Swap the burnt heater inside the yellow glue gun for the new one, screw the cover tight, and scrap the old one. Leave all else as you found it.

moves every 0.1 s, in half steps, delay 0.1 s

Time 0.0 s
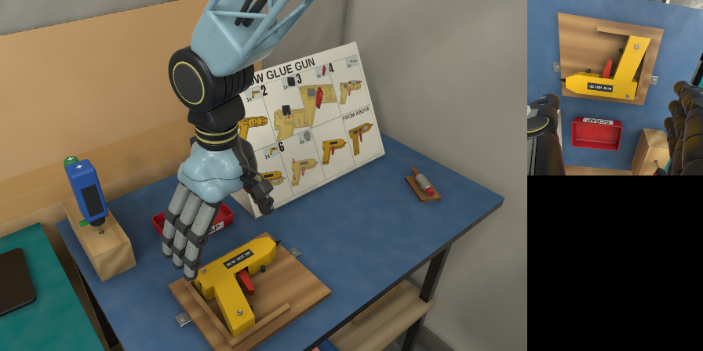C537 R479627381500600499426500433152t500408676i530590678m500590678r470590678e539474329

hold
R488492504t500503500i500497500m500497500r500497500
R472482508t500507500i500493500m500493500r500493500
R448468512500502500500t500510500i500490500m500490500r500490500
R425454517500504500500t500510499i500490499m500490499r500490499
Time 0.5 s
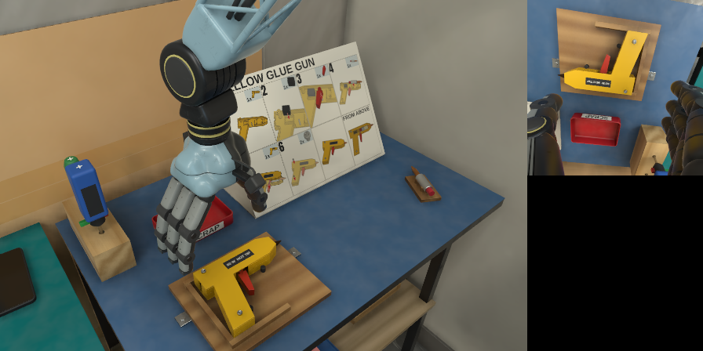C537 R475624382500600499426500433148t500413677i530584679m500584679r470584679e539474329

R412446518500506500500t500509499i500490499m500490499r500490499
R407444513t500507500i500490500m500490500r500490500
R406446507500504500500t500507500i500490500m500490500r500490500
R406446503501506502500t500507500i500489500m500489500r500489500
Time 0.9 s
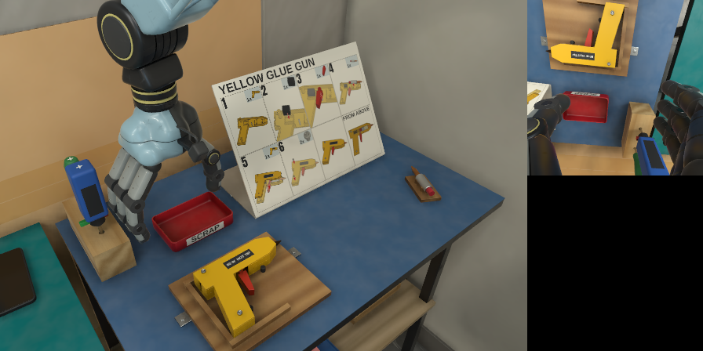C537 R456613386501600499424500435124t500423676i530571678m500571678r470571678e532476329

R406444503501506502500t500507500i500489500m500489500r500489500
R408444506501506502500t500508499i500489500m500489500r500489500
R409446517500506500500t500508499i500489500m500489500r500489500
R413446528500506500500t500509500i500489500m500489500r500489500
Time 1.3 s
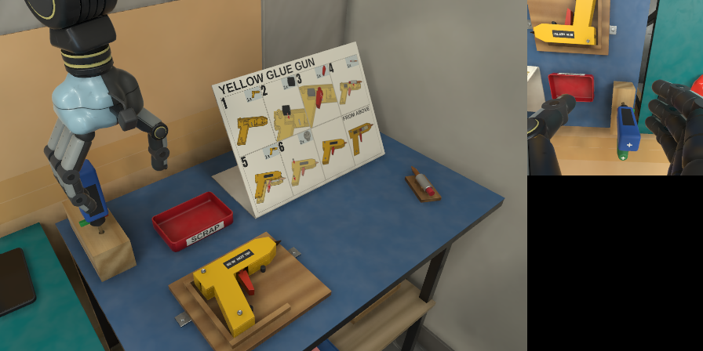C537 R436601387500600499421500439102t500432676i530558678m500558678r470558678e523479328

R419450543t500509500i500489500m500489500r500489500
R427458559503504501500t500510500i500495500m500495500r500495500
R445486554503504501500t500511500i500496500m500496500r500496500
R469520535t500510500
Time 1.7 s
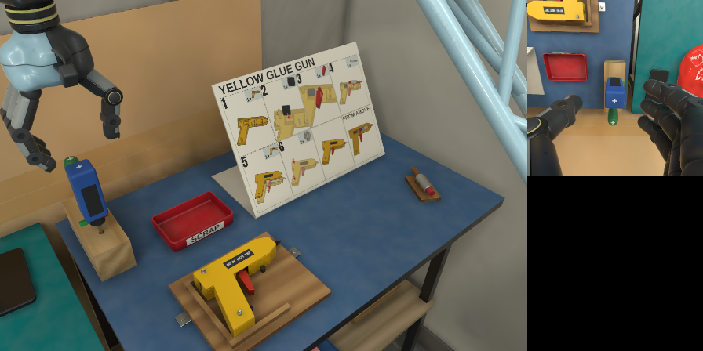C537 R419591397500600500419500442082t500442676i530547678m500547678r470547678e512489333

R489528517t500499500
R498514508t500505500i500495500m500495500r500495500
R501502502t500502500i500499500m500499500r500499500
Rt500505500
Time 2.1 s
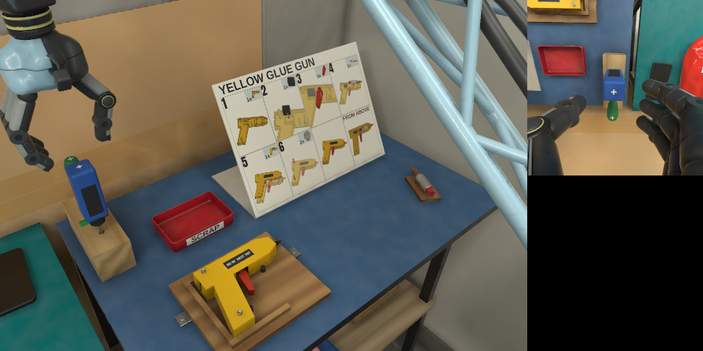C537 R416595401500600500418500442073t500448676i530544678m500544678r470544678e507495336

Ri500502500m500502500r500502500
R501510502t500503500
R504528503500498500500
R505546504498496501500
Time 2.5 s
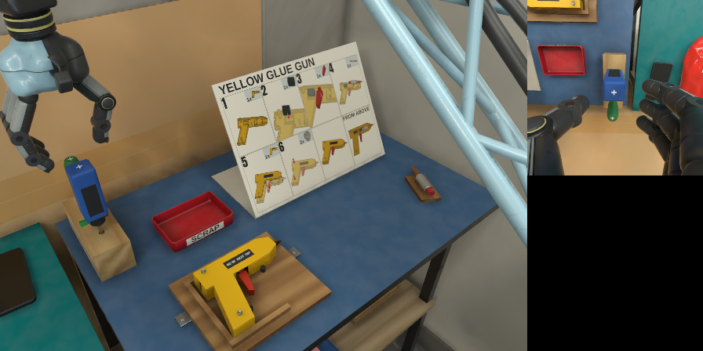C537 R417596401500600500419500442070t500451676i530545678m500545678r470545678e508495336

R505556504496496502500
R505562504497498504500
R505568502496498505500
R505562502497500506500
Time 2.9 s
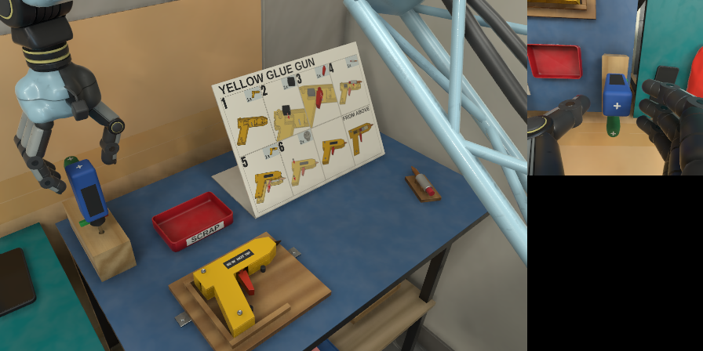C537 R418609401499600498420498440070t500452676i530545678m500545678r470545678e507499339

R506552503497500506500
R504532500
R500512500
hold
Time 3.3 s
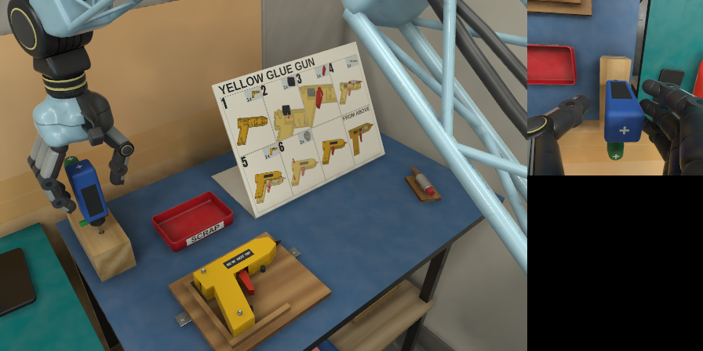C537 R418618402496600496420494440070t500452676i530545678m500545678r470545678e508502343

Rt500502500i500498500m500498500r500498500
R500500500t500506500i500494500m500494500r500494500
Rt500509500i500491500m500491500r500491500
Rt500511500i500489500m500489500r500489500
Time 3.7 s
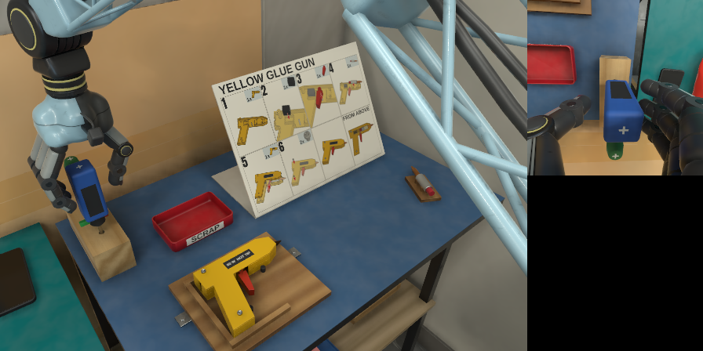C537 R418618402496600496420494440064t500455676i530542678m500542678r470542678e508502343

Rt500512500i500489500m500489500r500489500
Rt500512500i500489500m500489500r500489500
Rt500512500i500489500m500488500r500489500
Rt500512500i500488500m500502500r500488500
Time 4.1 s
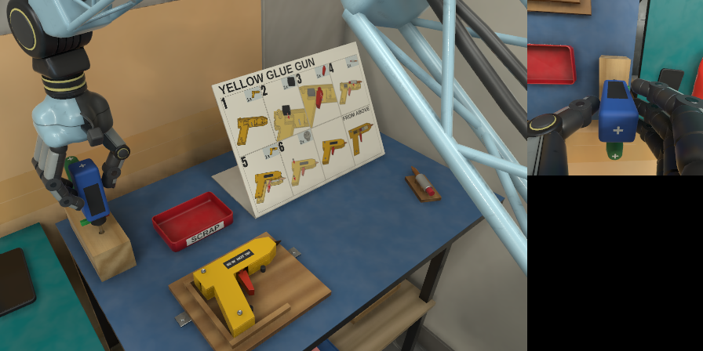C537 R418618402495600496420494440039t500468676i530529678m500531678r470529678e508502343

Rt500500499i500488500r500488500
Rt500506498i500500499m500493498r500499499
Rt500512495i500499498m500485497r500497497
Rt500514495m500489498r500497497
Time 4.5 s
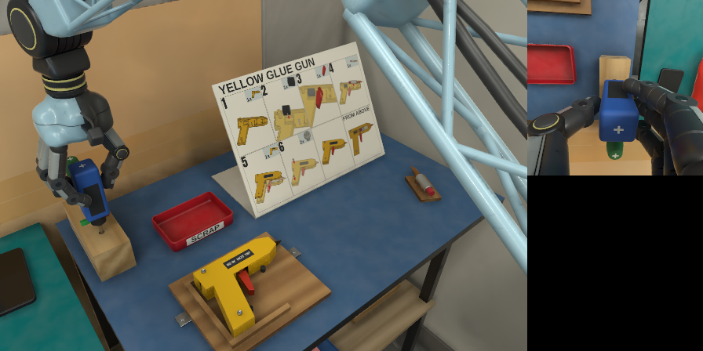C537 R418618402495600496420494440038t500470676i530520678m500531678r470522678e508502343

Rt500515495i500497499m500489498r500495498
Rt500516495i500497499m500488497r500494498
Rm500487497
Rm500486497
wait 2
R502478499
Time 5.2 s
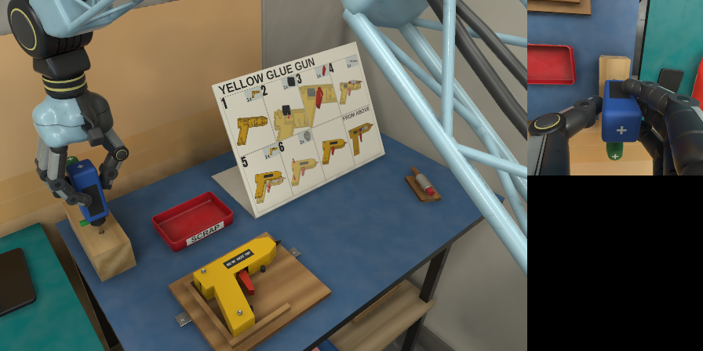C537 R418618402495600496420494440036t500473675i530518676m500533679r470521677e508503343

R502452499m500484496r500496499
R500418500500500500500t500515495m500483496r500495499
R504400500t500517493i500497499m500482495
R521402493t500519493m500481495r500493498
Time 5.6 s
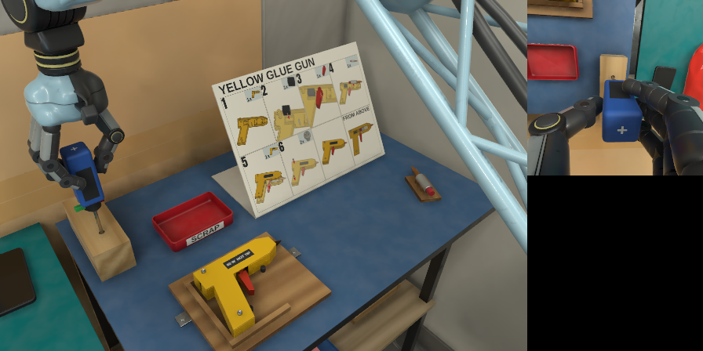C537 R418606402495600496420494440036t500473675i530518676m500533679r470521677e510499341

R544418485t500520492i500496499m500480494
R571456476t500520492m500479494r500493498
R591492467498500501500r500495498
R603510463
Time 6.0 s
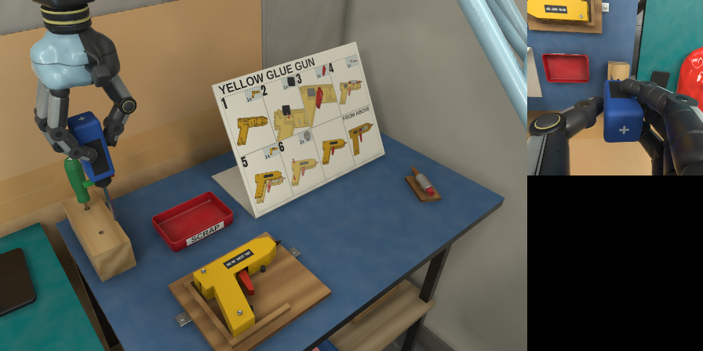C537 R430593398495600496420494440036t500474675i530516676m500533679r470519677e518487335

R605510462498500501500
R603510463498500501500
R604512465i500499500m500477494r500496499
R600516467498500501500
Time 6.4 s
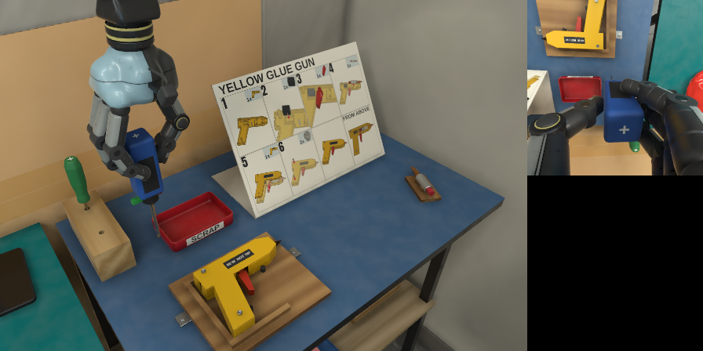C537 R452596390493600496420492440036t500474675i530515676m500533679r470518676e534475328

R589524468
R558534478
R527540490
R506526499
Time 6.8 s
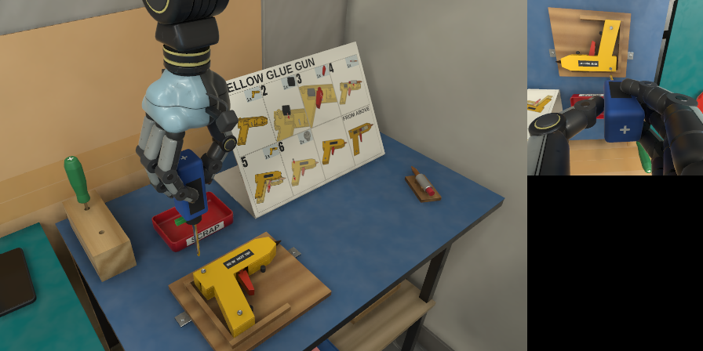C537 R468603384493600495420491440036t500474675i530516676m500533679r470518677e543468322

R502508499
hold
hold
R504502498498500501500i500499500m500476492r500497499
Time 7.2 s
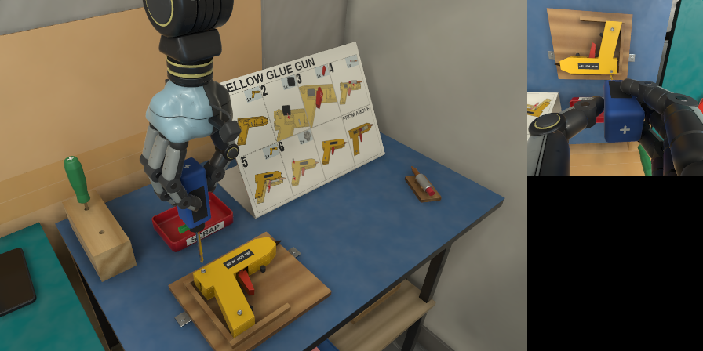C537 R468605384493600495420491440036t500474675i530516676m500533679r470518677e543469323

R506506494
R505508493498500501500
R502508495498500501500
R502508499
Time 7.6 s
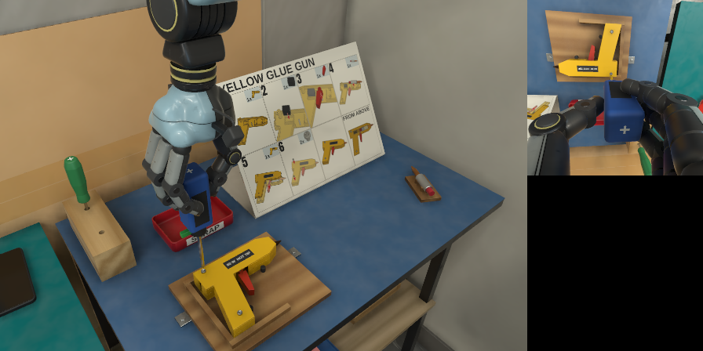C537 R469607382493600494420490440035t500474675i530516676m500533679r470518677e543469324

R503506501
R500504500
hold
R500498500
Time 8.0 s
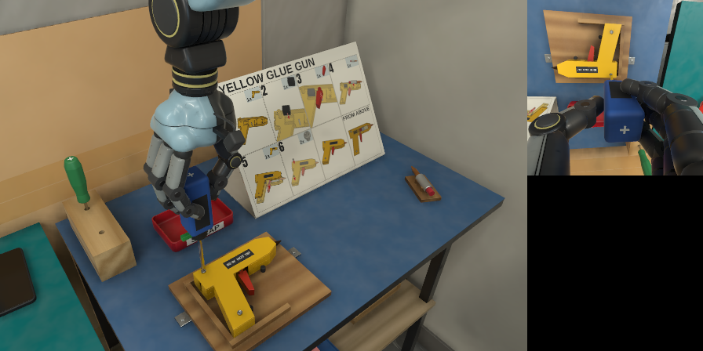C537 R469609382492599494420490440035t500474675i530516676m500533679r470518677e543470325

hold
hold
R500504500
R500510500
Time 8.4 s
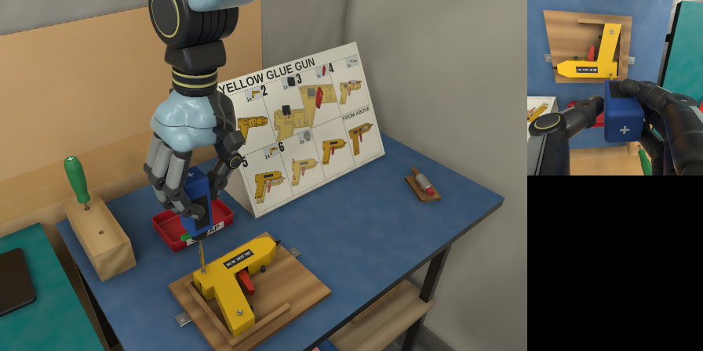C537 R469609382492599494420490440035t500474675i530516676m500533679r470518677e543470325

R502514499
R502518499
Rt500518494i500501500m500474492r500497500
Rt500518494i500497499m500480496r500494498
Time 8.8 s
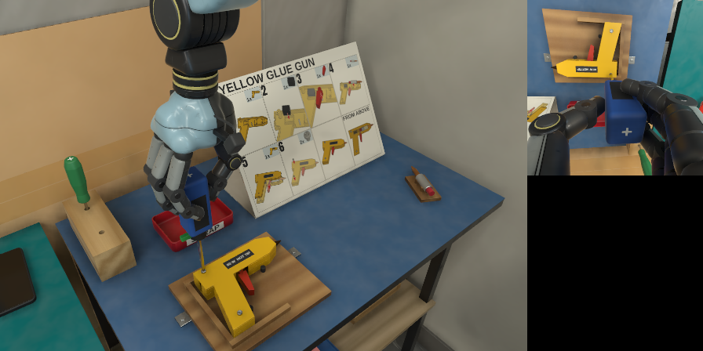C537 R469609383492599494420490440035t500476674i530516676m500535678r470519676e543470325

hold
hold
hold
hold
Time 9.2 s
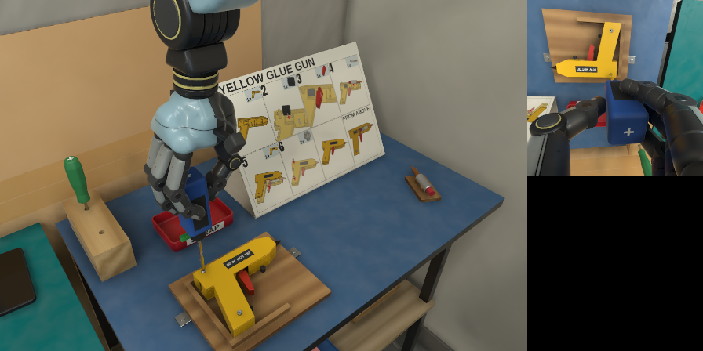C537 R469609383492599494420490440035t500478673i530515676m500536678r470518676e543470325

hold
hold
hold
hold
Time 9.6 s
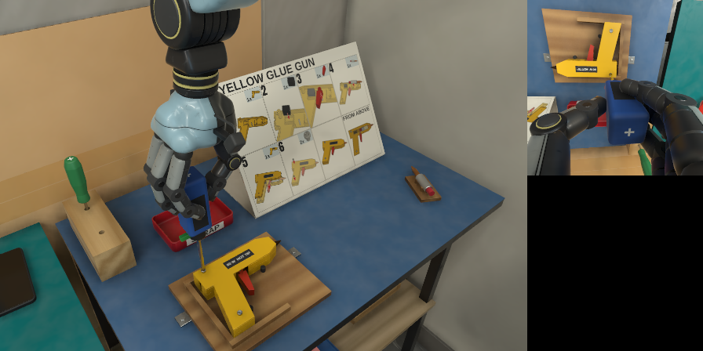C537 R469609383492599494420489440035t500478673i530514676m500537678r470518676e543470325

hold
hold
hold
hold
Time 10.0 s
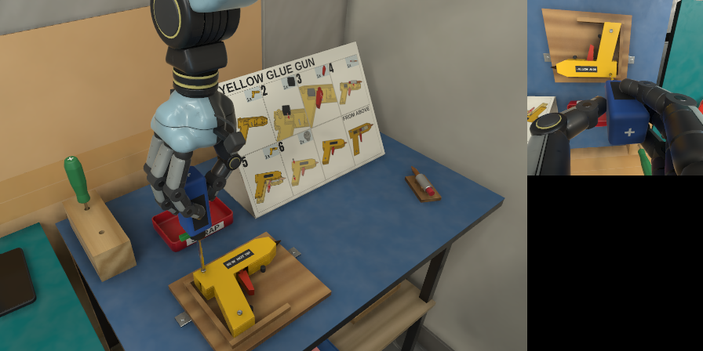C537 R469609383491599494420489440035t500478673i530514676m500537678r470518676e543470325

hold
hold
hold
hold
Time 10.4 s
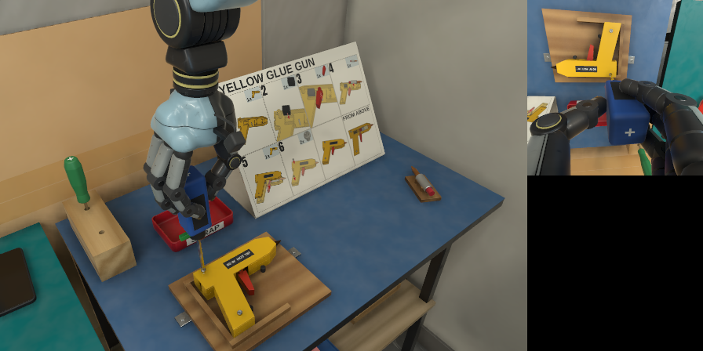C537 R469609383491599494420489440035t500478673i530514676m500537678r470518676e543470325

hold
hold
hold
hold
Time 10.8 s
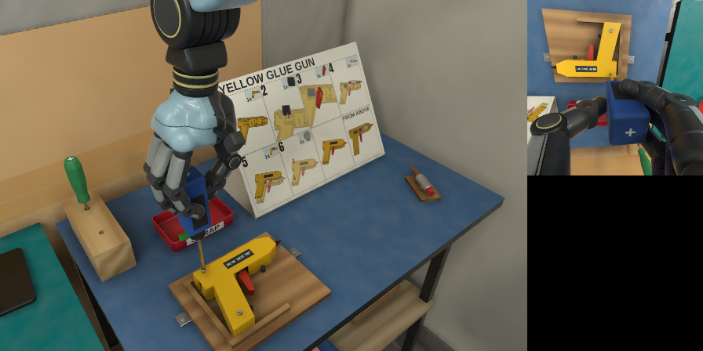C537 R469609383491599494420489440035t500478673i530514676m500537678r470518676e543470325

hold
hold
hold
hold
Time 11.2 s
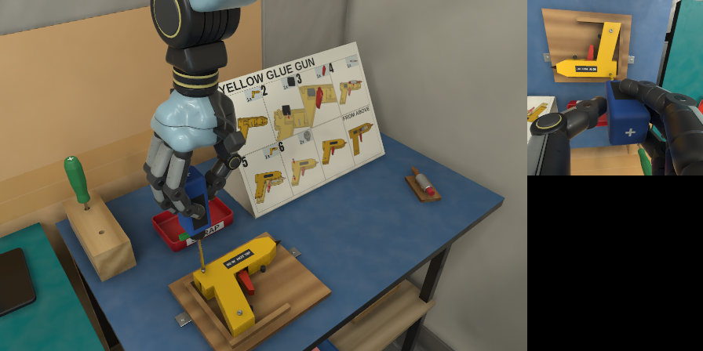C537 R469609383491599494420489440035t500478673i530514676m500537678r470518676e543470325

hold
hold
hold
hold
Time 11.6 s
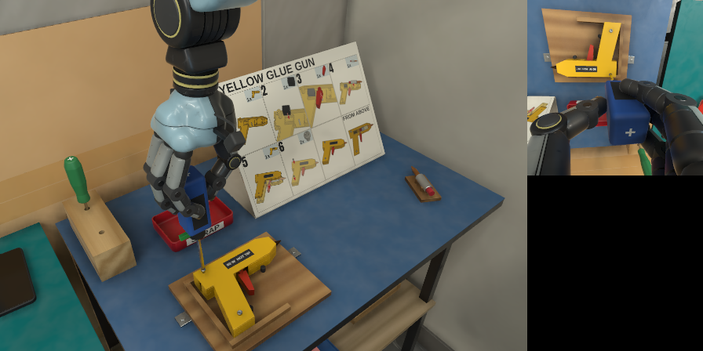C537 R469609383491599494420489440035t500478673i530514676m500537678r470518676e543470325

hold
R502522499
hold
hold
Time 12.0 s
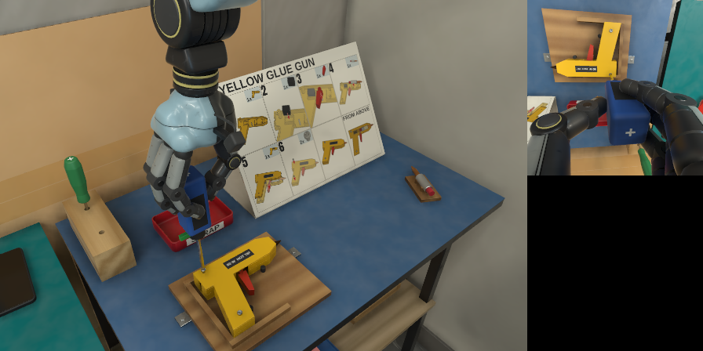C537 R469609383491599494420489440035t500479673i530514676m500537678r470518676e543470325

hold
R501520497
R501512497
R504500498
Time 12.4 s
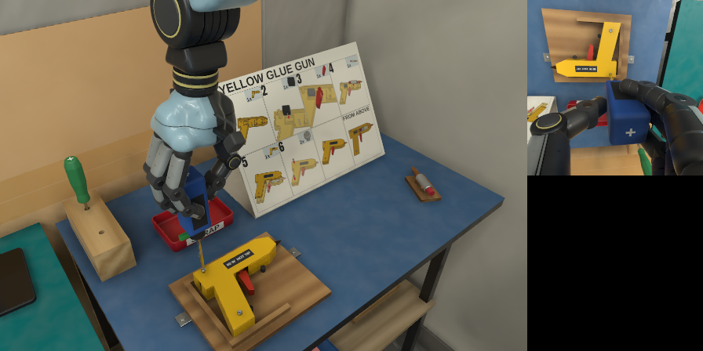C537 R469609382491599494420489440035t500479673i530514676m500537679r470518676e543470325

R502492499
R502482499
R504466495
R515458485t500518493m500477495
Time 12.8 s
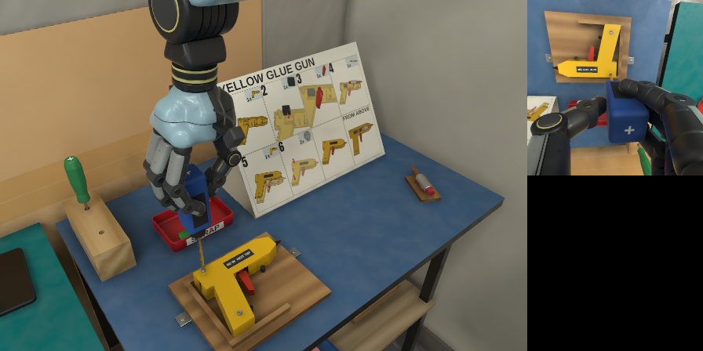C537 R469606382492599493420490440036t500478674i530514675m500537679r470517676e544469324

R536468458499500503500
R559486432
R572496418499500503500
R567504421497500504500
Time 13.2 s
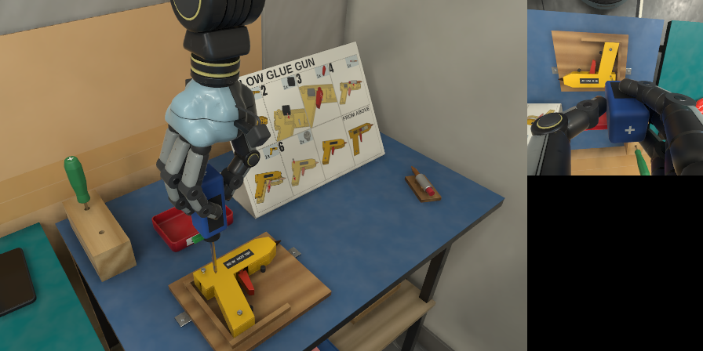C537 R478601372491599494421489440036t500478674i530514675m500537679r470517676e550463314

R547520448497500504500
R523534476
R507526492
hold
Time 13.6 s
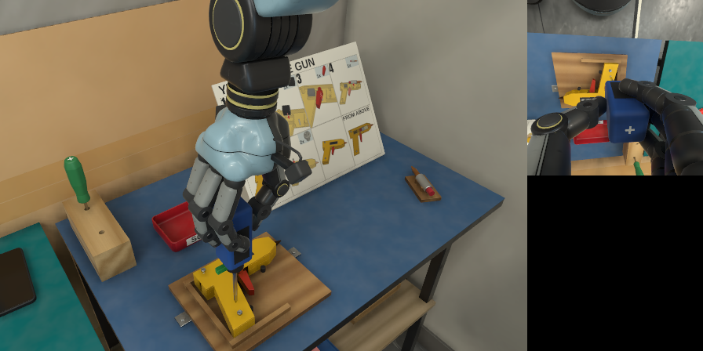C537 R487606362489599493421487440036t500478674i530514675m500537679r470517676e555458306

hold
hold
hold
hold
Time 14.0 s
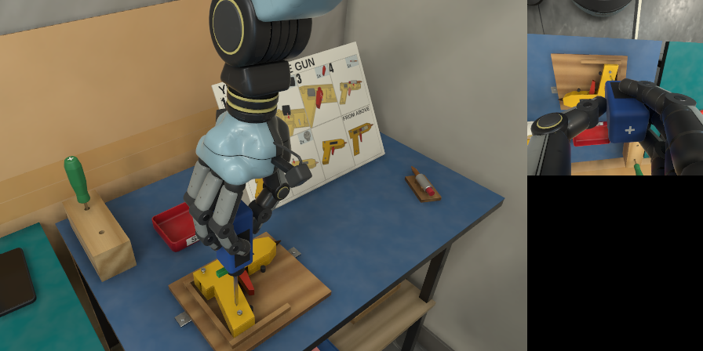C537 R487606362489599493421487440036t500478674i530514675m500537679r470517676e554459307

R501502497499500498500
R503506496496500497500
R503508496
R502508499
hold
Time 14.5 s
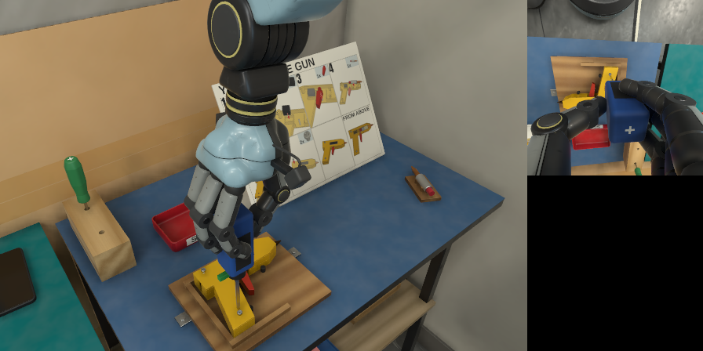C537 R487608361490599491421487441036t500478674i530514675m500537679r470517676e554459308

R500500500
hold
hold
R500504500
R500510500
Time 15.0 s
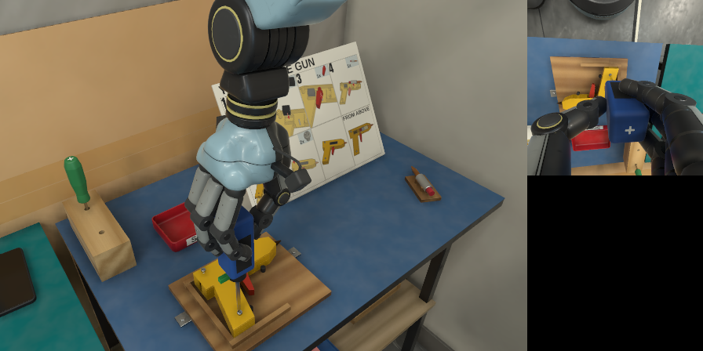C537 R487608361490599491421487441036t500478674i530514675m500537679r470517676e554460309

R500514500
R502518499
R502518499
hold
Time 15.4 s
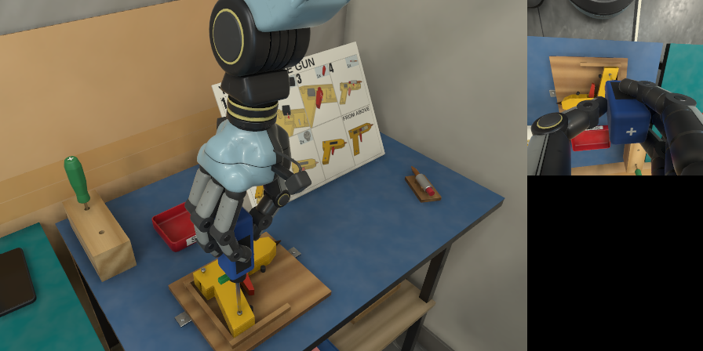C537 R487609361489599491421486441035t500479673i530514675m500538679r470517676e554460309

hold
hold
hold
hold
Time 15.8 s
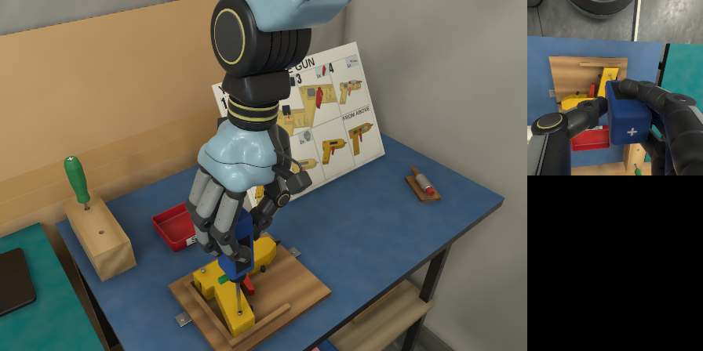C537 R487609361489599491421486441035t500480673i530514675m500538679r470517676e554460309

hold
hold
hold
hold
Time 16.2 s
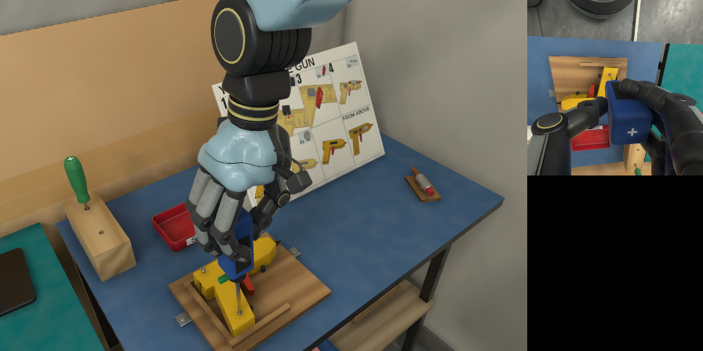C537 R487609361489599491421486441035t500480673i530514675m500538679r470517676e554460309

hold
hold
hold
hold
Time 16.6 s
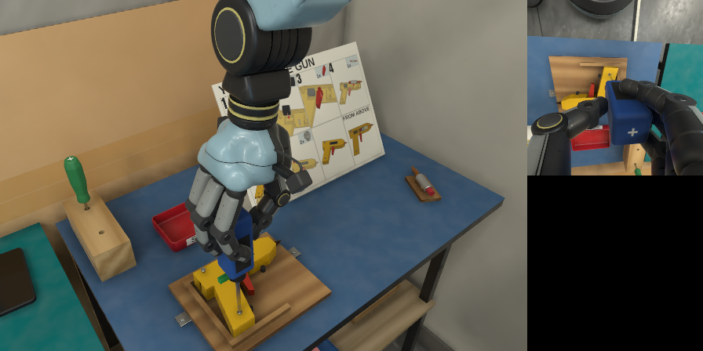C537 R487609361489599491421486441035t500480673i530514676m500539679r470517676e554460309

Rt500515495i500498499
hold
hold
hold
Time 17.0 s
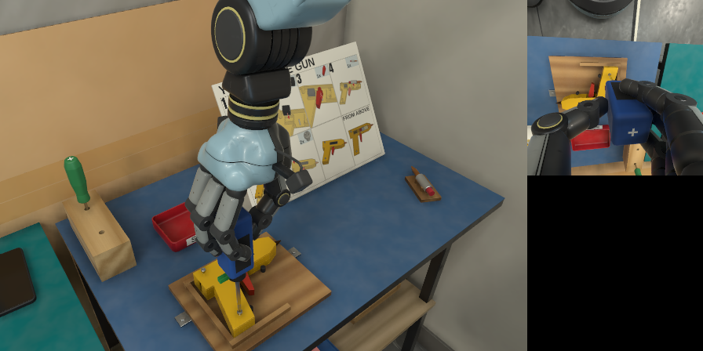C537 R487609361489599491421486441035t500480673i530514675m500539679r470517676e554460309

hold
hold
hold
hold
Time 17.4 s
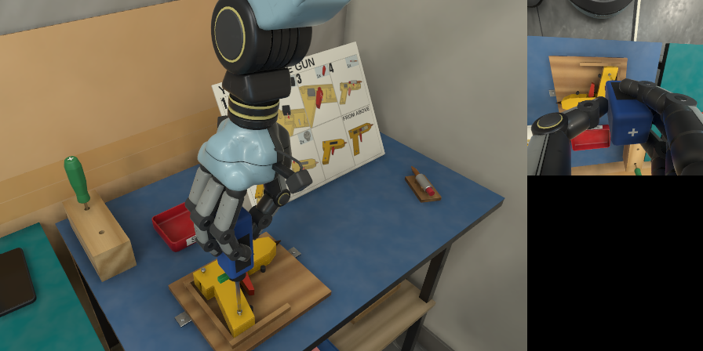C537 R487609361489599491421486441035t500480673i530514675m500539679r470517676e554460309

hold
hold
hold
hold
